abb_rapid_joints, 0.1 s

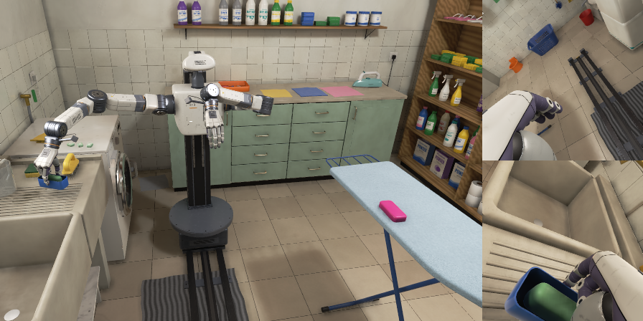R joints -49 110 33 55 108 -47 5, 562 -715 937, 0 0 -100, 90 -44 0, 32, tips 14 13 125, 15 76 125, 6 45 63, -10 43 56, -22 42 51. L joints 103 14 -75 87 66 -97 68, 589 -15 1079, 0 0 -100, -100 0 0, 96, tips 15 12 123, 21 -106 124, 4 -106 125, -13 -107 122, -28 -104 102. Torso joints 592. Base. Camera 2038 -239 1731, -86 22 -46, 24 97 2
T_ROB_R: MoveAbsJ [-48.6,109.6,32.9,55.4,107.7,-46.6,4.6], vmax, fine, tool0;
T_ROB_R: g_MoveTo 31.9;
T_ROB_R: Set_thumb [14.1,13.5,124.5];
T_ROB_R: Set_index [14.5,76.1,125.3];
T_ROB_R: Set_middle [6.1,44.8,62.6];
T_ROB_R: Set_ring [-9.9,43.4,55.6];
T_ROB_R: Set_little [-21.9,42.0,50.9];
T_ROB_L: MoveAbsJ [102.6,14.3,-75.1,87.3,65.9,-96.7,68.5], vmax, fine, tool0;
T_ROB_L: g_MoveTo 96.0;
T_ROB_L: Set_thumb [15.1,12.0,123.1];
T_ROB_L: Set_index [21.1,-105.7,124.2];
T_ROB_L: Set_middle [4.0,-106.2,125.3];
T_ROB_L: Set_ring [-12.5,-106.9,121.6];
T_ROB_L: Set_little [-28.1,-104.4,102.2];
Set_torso [591.8];
Set_base [0.0,0.0,0.0];

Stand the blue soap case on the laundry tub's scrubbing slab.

T_ROB_R: MoveAbsJ [-53.2,108.8,32.9,55.8,109.2,-41.8,4.3], vmax, fine, tool0;
T_ROB_R: g_MoveTo 16.5;
T_ROB_R: Set_thumb [15.3,29.3,122.5];
T_ROB_R: Set_index [16.2,60.8,122.6];
T_ROB_R: Set_ring [-10.1,43.6,55.5];
T_ROB_R: Set_little [-21.6,42.0,50.9];
T_ROB_L: MoveAbsJ [102.6,14.3,-75.1,87.4,65.9,-96.7,68.5], vmax, fine, tool0;
Set_base [0.1,0.0,0.0];
